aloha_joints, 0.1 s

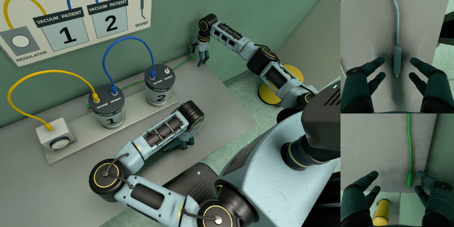R joints 72 34 -64 41 69 -89 11, 609 -371 44, -1 1 -100, 99 -13 -1, 77, tips 18 -47 131, 19 47 131, -19 46 131, -19 -46 131. L joints 74 30 -88 125 76 -93 85, 320 44 69, -1 0 -100, -99 16 1, 52, tips 18 34 131, 19 -34 131, -19 -34 131, -19 34 131. Torso joints 641. Base. Camera 199 344 831, 27 -40 -88, -67 -73 13
[1.294, 0.532, -1.533, 2.185, 1.318, -1.621, 1.478, 0.47, 0.018, 0.034, 0.131, 0.019, -0.034, 0.131, -0.019, -0.034, 0.131, -0.019, 0.034, 0.131, 1.249, 0.588, -1.111, 0.714, 1.198, -1.553, 0.195, 0.69, 0.018, -0.047, 0.131, 0.019, 0.047, 0.131, -0.019, 0.046, 0.131, -0.019, -0.046, 0.131, 0.641, 0.000, 0.000, 0.000]

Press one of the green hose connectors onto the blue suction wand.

[1.288, 0.533, -1.539, 2.185, 1.309, -1.615, 1.476, 0.46, 0.018, 0.034, 0.131, 0.019, -0.035, 0.131, -0.019, -0.035, 0.131, -0.019, 0.035, 0.131, 1.268, 0.515, -1.121, 0.593, 1.177, -1.510, 0.148, 0.70, 0.018, -0.046, 0.131, 0.019, 0.047, 0.131, -0.019, 0.047, 0.131, -0.019, -0.047, 0.131, 0.641, 0.000, 0.000, 0.000]
